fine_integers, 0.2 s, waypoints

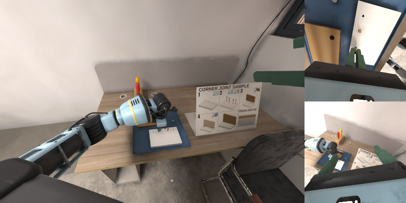R 461 -189 509, 78 48 -40, 63 -66 42, 110. L 550 63 55, 1 1 -100, -94 -34 -1, 6. Base. Camera 192 20 578, 73 18 -66, 23 -97 0
46127,-18944,50868,-22581,-12826,-16902,11000,54974,6250,5525,-25627,18010,-64,627,0,0,0

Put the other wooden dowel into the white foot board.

46028,-18893,50967,-22570,-12810,-16928,11000,54974,6250,4525,-25625,17968,-169,0,27,-3,0
